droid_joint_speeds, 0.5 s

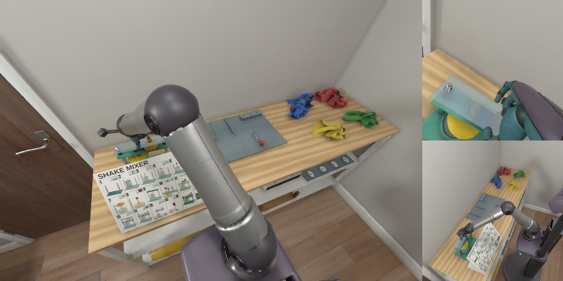R joints -25 42 2 85 -37 27 61, 628 247 207, -5 6 -100, 100 -8 -5, 32, tips 16 14 109, 17 77 108, 6 45 63, -10 43 56, -22 42 51. Torso joints 810. Base. Camera 15 126 833, 61 -25 -75, -37 -93 0

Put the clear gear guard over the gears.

[0.02, -0.04, 0.03, -0.01, 0.02, 0.05, -0.04, 0.58, -0.001, -0.029, 0.021, -0.004, 0.026, 0.016, 0.000, 0.000, 0.000, 0.000, 0.000, 0.000, 0.000, 0.000, 0.000, 0.000, 0.000, 0.000, 0.000]
